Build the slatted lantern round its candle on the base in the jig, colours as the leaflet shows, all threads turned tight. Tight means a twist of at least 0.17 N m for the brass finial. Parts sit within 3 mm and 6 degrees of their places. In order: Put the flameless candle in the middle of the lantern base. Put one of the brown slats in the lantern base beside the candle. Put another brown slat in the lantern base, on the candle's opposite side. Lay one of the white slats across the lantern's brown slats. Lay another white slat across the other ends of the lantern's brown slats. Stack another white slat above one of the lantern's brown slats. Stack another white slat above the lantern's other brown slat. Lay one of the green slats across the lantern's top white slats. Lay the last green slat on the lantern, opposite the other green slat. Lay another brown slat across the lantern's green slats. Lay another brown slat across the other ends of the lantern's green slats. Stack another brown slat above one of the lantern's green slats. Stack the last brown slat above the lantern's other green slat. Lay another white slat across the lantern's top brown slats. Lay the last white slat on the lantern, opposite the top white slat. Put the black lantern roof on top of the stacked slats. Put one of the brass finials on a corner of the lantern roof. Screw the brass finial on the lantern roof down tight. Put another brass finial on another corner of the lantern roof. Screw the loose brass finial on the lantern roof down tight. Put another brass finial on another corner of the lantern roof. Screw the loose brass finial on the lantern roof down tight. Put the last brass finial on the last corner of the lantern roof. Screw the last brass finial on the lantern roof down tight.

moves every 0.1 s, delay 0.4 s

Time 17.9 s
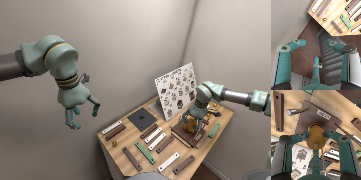C537 R581643362500600500420500441045t500470646i527515646m474515646e622564308 L449587327500600500593500536064t500540647i534480647m466480647e391532286

hold
hold
hold
Rt500504499i495497498m505497498
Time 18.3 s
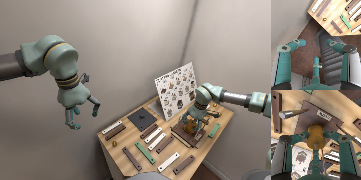C537 R581645362500600500419500441045t500470646i527515646m474515646e621565308 L449587327500600500593500536064t500540647i534480647m466480647e391532286

R499495498t500501500i499500500m501500500
R499484499t500499500i501501500m499501500
R500469499t500497500i502501500m498501500
R500450499t500496500i503502500m497502500
R496438498500498500500t500494500i505503500m495503500
R480441498500489500500
R462454497500480500500e486492521
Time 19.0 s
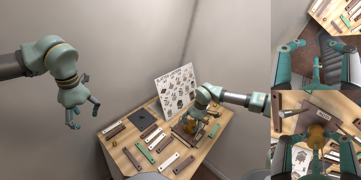C537 R581645362500600500420500441047t500469646i528516646m473516646e621564308 L449587327500600500593500536064t500540647i534480647m466480647e391532286

R445479497499474500500t500498500m498501500
R436499497500472500500
R431514497500472500500
R431519496500472500500
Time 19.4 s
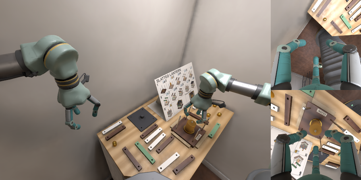C537 R578625362500600500422500437058t500463646i532518646m468518646e622559307 L449587327500600500593500536064t500540647i534480647m466480647e391532286

R432521496500473500500
R432521495500473501500
R432521496500473501500
R432522496500472500500
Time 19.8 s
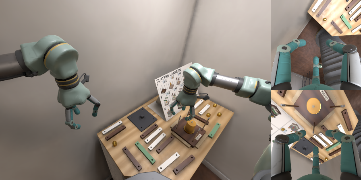C537 R560621361500600500444500417061t500461646i533519646m467519646e613561319 L449587327500600500593500536064t500540647i534480647m466480647e392532286

R432522496500472500500
R432522496500472500500
R432521496500473501500
R433521496501473501500
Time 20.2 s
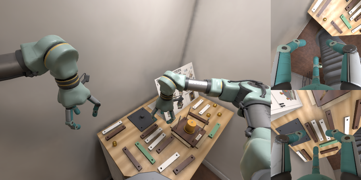C537 R531630360500600500481500402061t500461646i533519646m467519646e596566332 L449587327500600500593500536064t500540647i534480647m466480647e392531286

R433521496501472501500
R434521496501473500500
R440519496500475500500
R448517496500479501500
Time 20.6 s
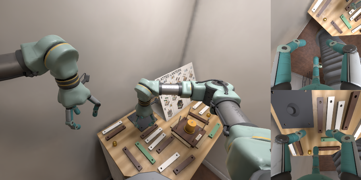C537 R506639359501600499517499402061t500461646i533519646m467519646e574572341 L449587327500600500593500536064t500540647i534480647m466480647e392531286

R461513497501484501500
R472508498501488501500
R485503499
R494501499
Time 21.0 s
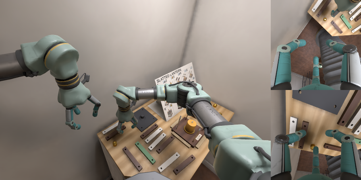C537 R482647358501600499550499413061t500461646i533519646m467519646e550576344 L450587327500600500593500536064t500540647i534480647m466480647e392531286

hold
hold
R501498499
hold
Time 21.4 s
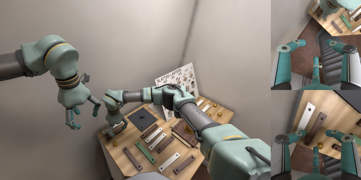C537 R470651358500600500564500423061t500461646i533519646m467519646e538577343 L450587327500600500593500536064t500540647i534480647m466480647e393531286

hold
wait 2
R502499499
hold
hold
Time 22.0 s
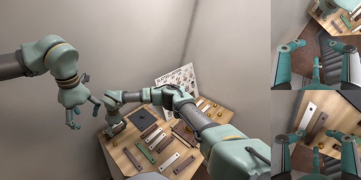C537 R470651358500600500564500423061t500461646i533519646m467519646e537578343 L450587327500600500593500536064t500540647i534480647m466480647e392531286

hold
R500504498t500504500i497498500m503498500
R500509497t500508500i494497500m506497500
R500514497t500503499i495497499m504498499
R500516499t500502500i498499500m501499500
R501515499t500504500i496498500m503498500
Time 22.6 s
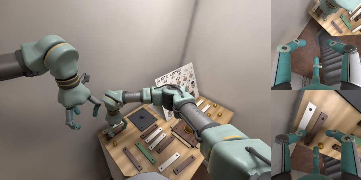C537 R470651358500600500564500423061t500461646i533519646m467519646e538578343 L450587327500600500593500536064t500540647i534480647m466480647e392531286

R501513499t500503501m503498501
R500509499t500504501
R500507499t500500501i501500500m501500500
Rt500504499i496497499m504498499
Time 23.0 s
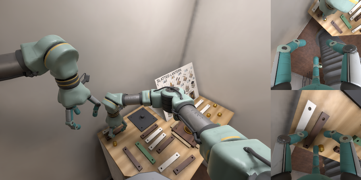C537 R470655357500600500564500423051t500466646i529516646m471517646e537581342 L450587327500600500593500536064t500540647i534480647m466480647e392531286

Rt500501499i499499500m502499500
Rt500504499i496498499m504498499
Rt500506498i494497498m507496498
Rt500509497i491495496m510494496
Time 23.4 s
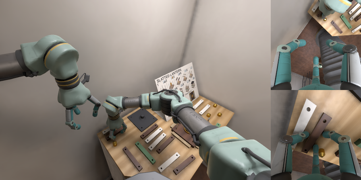C537 R470661357500600500564500423044t500470647i526515646m473515647e536583342 L450587327500600500593500536064t500540647i534480647m466480647e392531286

Rt500500501i501500501m500500501
Rt500496501i504502502m496502502
Rt500500501i501500501m499500501
Rt500505499i495497499m505497499
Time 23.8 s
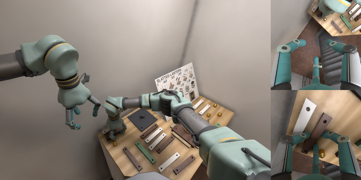C537 R470661357500600500564500423036t500474646i522513645m478513645e536584341 L450587327500600500593500536064t500540647i534480647m466480647e392531286

Rm506496498
Rt500499501i498499501m502498501
Rt500501500i501500501m499499501
Rt500505498i498497499m503497499
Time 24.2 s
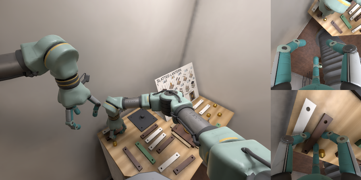C537 R470661357500600500564500423035t500474646i522513646m478513646e536584341 L450587327500600500593500536064t500540647i534480647m466480647e392531286

R501498499
R503489499500498500500t500507498i496496498m505496498
R508476499500496500500m504496498
R523469499500485500500
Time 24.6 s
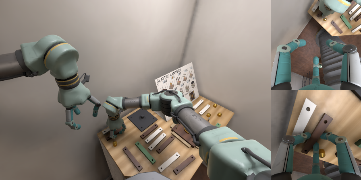C537 R470661357500600500564500423029t500475646i518511646m482511646e536584341 L450587327500600500593500536064t500540647i534480647m466480647e392531286

R542471498500471500500m502496499
R555475498500461500500
R560477498500457500500
R560477498499457500500i498496499
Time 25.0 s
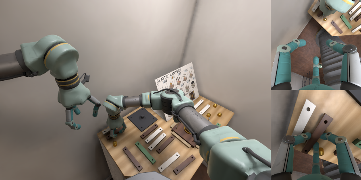C537 R471658357500600500566500425026t500477646i517511645m484511645e538581342 L450587327500600500593500536064t500540647i534480647m466480647e392531286

R560478498499457500500
R559478498500457500500
R558478498500456500500
R558477498500456499500
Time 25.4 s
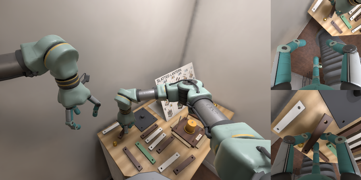C537 R488648357500600501591500459026t500477646i517511645m484511646e556571345 L450587327500600500593500536064t500540647i534480647m466480647e392531286

R559477498500457499500i499495499m501495499
R560477498500463499500
R561477498500471500500
R563476498499482500500
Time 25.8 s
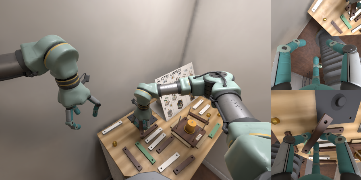C537 R510640357499600500599501514026t500477646i517511645m484511646e577561342 L449587327500600500593500536064t500540647i534480647m466480647e392531286

R566475498499491499500
R567474498
R567474497
R561478497
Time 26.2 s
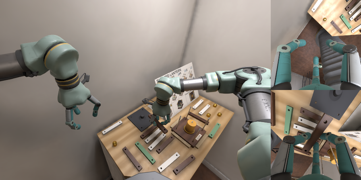C537 R533632357500600501581500559026t500476647i517510645m483510646e596553332 L449587327500600500593500536064t500540647i534480647m466480647e392531286

R554483498
R538494499
R523505499
R509509499
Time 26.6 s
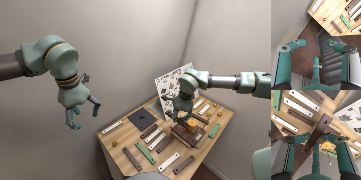C537 R558623357500600500576500565026t500476647i517510645m483510646e615550317 L449587327500600500593500536064t500540647i534480647m466480647e392531286

hold
hold
hold
hold
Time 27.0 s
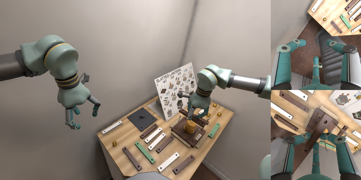C537 R574621357500600500576500565026t500476647i517510645m483510646e622552307 L449587327500600500593500536064t500540647i534480647m466480647e391532286

hold
hold
hold
R498498498
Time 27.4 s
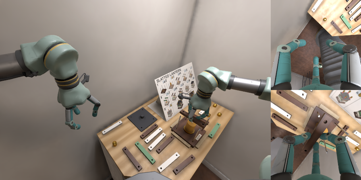C537 R575622356500600499576500565026t500476647i517510645m483510646e623552306 L449587327500600500593500536064t500540647i534480647m466480647e392532286

hold
hold
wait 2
R498499498
R496500496
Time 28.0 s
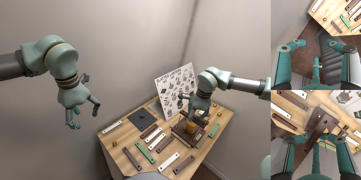C537 R574622356500600499576500565026t500476647i517510645m483510646e623552306 L449587327500600500593500536064t500540647i534480647m466480647e392532286

R495500495
R495500495
R495500495500500499500
R494500494
R495501495499501499500
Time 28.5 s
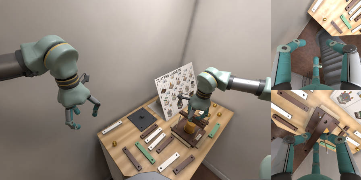C537 R573623356500600499576500565026t500476647i517510645m483510646e623552307 L449587327500600500593500536064t500540647i534480647m466480647e391532286

R497502497
R499504498
R500505498
R500505498
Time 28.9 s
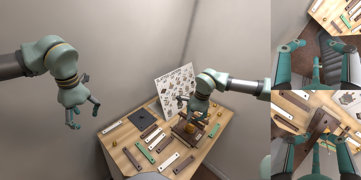C537 R572623354501600499576500565026t500476647i517510645m483510646e622552307 L449587327500600500593500536064t500540647i534480647m466480647e392532286

R500505499t500506498i496498498m504497498
R499505499
R499505499
R499505498
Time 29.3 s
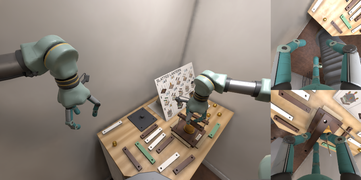C537 R571626354502600498577500564026t500476647i517510645m484510646e622553308 L449587327500600500593500536064t500540647i534480647m466480647e392532286

hold
hold
Ri500497500m502496498
hold
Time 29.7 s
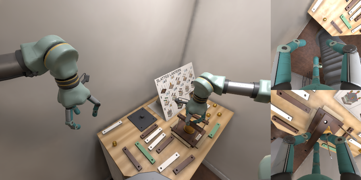C537 R571628354502600498577500564025t500477646i516511645m485511645e622553308 L449587327500600500593500536064t500540647i534480647m466480647e392532286

hold
R499498499499500499500
R499496499497500498500
R498494498496500496500
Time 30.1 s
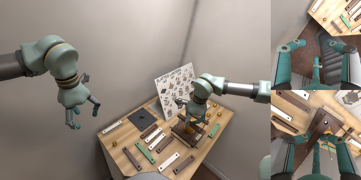C537 R571629354501600498577500564024t500477646i515511645m485511645e621553308 L449587327500600500593500536064t500540647i534480647m466480647e391532286

R499494498497500497500
R499496499i498497499
R499500498
R499503498
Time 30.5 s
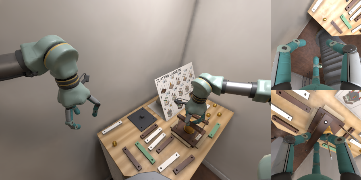C537 R571629354503600497577500564024t500477646i515511645m485511645e621553309 L449587327500600500593500536064t500540647i534480647m466480647e391532286

R500503498
hold
hold
hold
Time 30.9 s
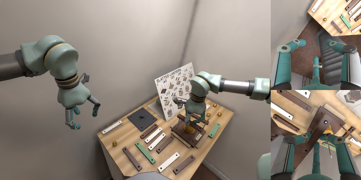C537 R571628354505600494577500564024t500477646i515511645m485511645e620552311 L449587327500600500593500536064t500540647i534480647m466480647e392532286

hold
R499497499501500501500
hold
R499499499501500501500
R499502499
hold
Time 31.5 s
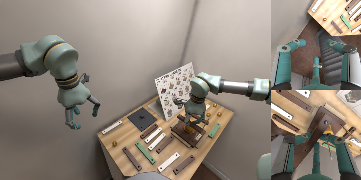C537 R571629354505600494577500564024t500477646i515511645m485511645e619553311 L449587327500600500593500536064t500540647i534480647m466480647e392532286

R499501498
hold
hold
hold
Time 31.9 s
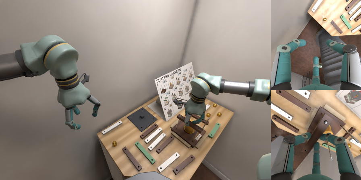C537 R571629354504600495577500564024t500477646i515511645m485511645e620553311 L449587327500600500593500536064t500540647i534480647m466480647e391532286

R500506498500500501500
R500515499499500502500
R501526499498500504500
R500533500497500505500e495506508
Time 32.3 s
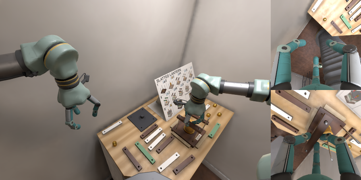C537 R571630354504600495577500564024t500477646i515511645m485511645e620553311 L449587327500600500593500536064t500540647i534480647m466480647e391532286

R500537499498500504500e492507510
R500537499
R500533499500500501500
R500528499
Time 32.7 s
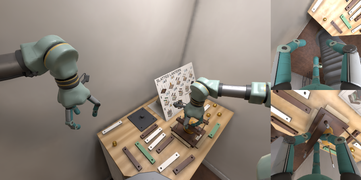C537 R571637354501600493577504564024t500477646i515511645m485511645e619555311 L449587327500600500593500536064t500540647i534480647m466480647e392532286

R500521499
R500515498
R499507498
R499502498
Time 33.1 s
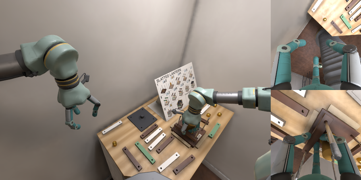C537 R571651354498600491576507564024t500477646i515511645m485511645e617558314 L449587327500600500593500536064t500540647i534480647m466480647e392532286

hold
hold
R499498499t500503499i500498499m501498499
R499495499t500499500i499500500m500499500
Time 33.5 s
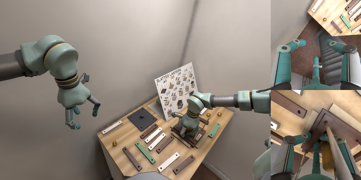C537 R571656354498600491576507564024t500477646i515511645m485511645e615560316 L449587327500600500593500536064t500540647i534480647m466480647e392531286

R499484499t500498500i501501500m499501500
R500469499t500497500i503502500m497501500
R500450499t500497500i504502500m496502500
R500436499t500496500i507503501m493503501
R499429502500503500500i507502501m493503501
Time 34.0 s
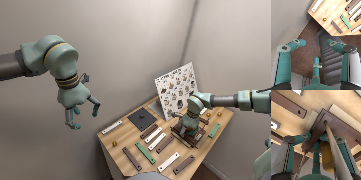C537 R571656354498600492576507564025t500476647i515511645m485511645e615560316 L449587327500600500593500536064t500540647i534480647m466480647e392531286

R499429506500508499500m494502502
R498430514501517498500i504501501m496501501
R498432522502526497500e492480509
R497434528503531497500i502500501m498500500e487476514
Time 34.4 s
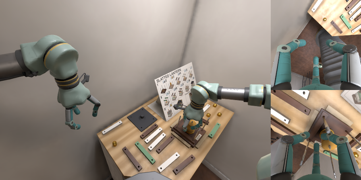C537 R572641354497600492576507564033t500472647i519513645m481513645e619556311 L449587327500600500593500536064t500540647i534480647m466480647e392531286

R498436530503531497500
R498443527503528497500
R498450524503524498500
R498461518502519499500
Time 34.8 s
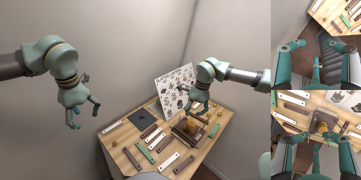C537 R571612361498600495590504544042t500471647i524515646m475515646e620550310 L449587327500600500593500536064t500540647i534480647m466480647e391532286

R499471513502514499500
R499483506501508499500
hold
hold
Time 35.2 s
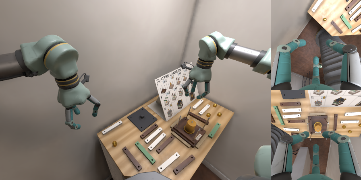C537 R571592371499600499599501510043t500471647i525515647m474515646e615541315 L449587327500600500593500536064t500540647i534480647m466480647e392531286

hold
hold
hold
R499501499 L499501498
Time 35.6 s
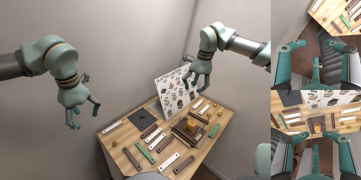C537 R570586374500600500600500500043t500471647i525515647m474515646e612537317 L449587327500600500593500536064t500540647i534480647m466480647e392531286

R499508499e498508502 L499508498e501511501
R500516498e498517502 L499517498e501521501
R500525498e498526502 L499526499e501529502
R500527498e498527502 L500528499e501529502
R499526499e498526502 L500526499e501527502
R499522498e498524502 L500522498e501524501
R499513498e497519502 L499514498e501518500
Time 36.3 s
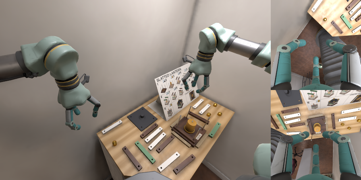C537 R570587374500600500600500501043t500471647i525515647m474515646e612538317 L449587327500600500593500536064t500540647i534480647m466480647e391532286

hold
hold
hold
hold
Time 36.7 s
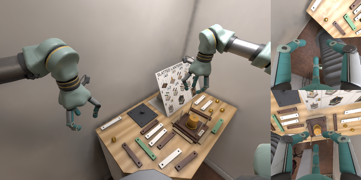C537 R571588374500600500600500500043t500471647i525515647m474515646e612539317 L449588327500600500593500536064t500540647i534480647m466480647e391534286

hold
hold
R505505501500508500500i501500500
R512511503500518500500
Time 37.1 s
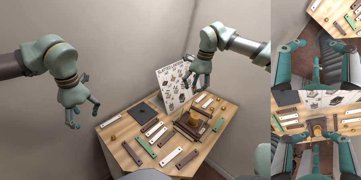C537 R570586374500600500600500501043t500471647i525515647m474515646e612537317 L449586327500600500593500536064t500540647i534480647m466480647e391532286

R520518505500529500500
R525522507501536500500
R528525508501541499500
R528525508500542499500
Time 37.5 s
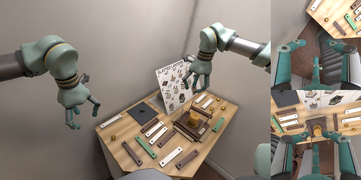C537 R571587374500600500600500498043t500471647i525515647m474515646e612538317 L449587327500600500593500536064t500540647i534480647m466480647e392532286

R528525508500542500500
R528525508500542500500
R528525508501542500500
R528525508501542500500
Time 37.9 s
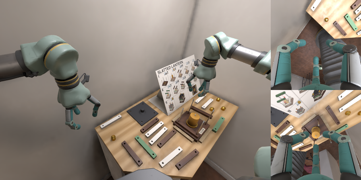C537 R581596378500600500587500450043t500471647i526515647m474515646e615543316 L449587327500600500593500536064t500540647i534480647m466480647e391532286

R529525508501542500500
R528526508500542500500
R525528507500542499500
R521531506500542499500
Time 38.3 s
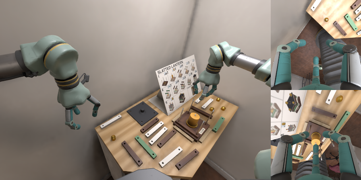C537 R592606381500600500549500413043t500471647i526515647m474515646e616548315 L449587327500600500593500536064t500540647i534480647m466480647e391532286

R515534504501542499500
R510535502501541500500
R505533500501537500500
R502528499500532500500
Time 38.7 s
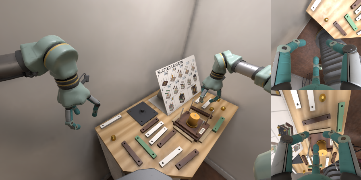C537 R602617385500600500496500400043t500471647i526515647m474515646e616552315 L449587327500600500593500536064t500540647i534480647m466480647e391532286

R499522499500525500500e493506507
R499516499500518500500e494505505
R499508499501511500500e496503504
hold
